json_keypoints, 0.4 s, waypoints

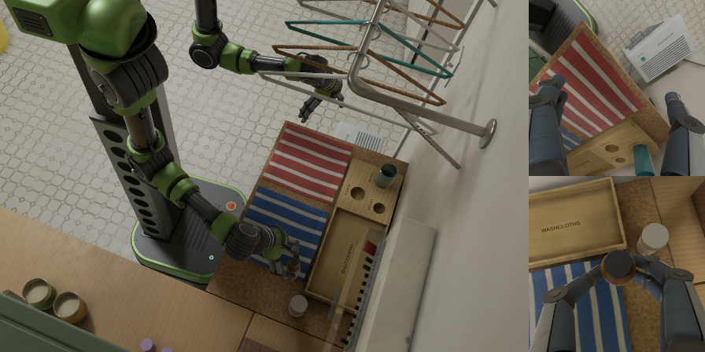R 503 -313 992, 55 -12 -82, -20 -98 1, 30, tips 0 -23 145, 12 25 147, -12 24 147. L 455 234 1011, -1 -2 -100, 76 64 -2, 126, tips 0 75 145, 12 -74 147, -12 -74 147. Base. Camera 496 -760 2285, -10 47 -87, 96 29 4
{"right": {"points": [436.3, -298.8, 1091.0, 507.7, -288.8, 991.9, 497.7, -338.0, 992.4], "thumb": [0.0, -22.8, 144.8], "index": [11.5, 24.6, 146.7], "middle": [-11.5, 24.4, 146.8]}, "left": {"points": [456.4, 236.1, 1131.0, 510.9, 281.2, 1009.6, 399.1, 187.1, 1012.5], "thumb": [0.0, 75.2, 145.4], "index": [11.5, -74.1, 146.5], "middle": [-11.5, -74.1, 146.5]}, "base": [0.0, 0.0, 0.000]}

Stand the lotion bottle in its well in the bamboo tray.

{"right": {"points": [529.6, -172.8, 1104.5, 598.5, -162.0, 1005.2, 595.1, -197.5, 1005.4], "thumb": [0.0, -13.1, 141.7], "index": [11.5, 16.5, 144.6], "middle": [-11.5, 16.2, 144.7]}, "left": {"points": [456.8, 236.0, 1131.0, 511.2, 281.0, 1009.5, 399.4, 186.9, 1012.5]}, "base": [0.1, 0.0, 0.000]}
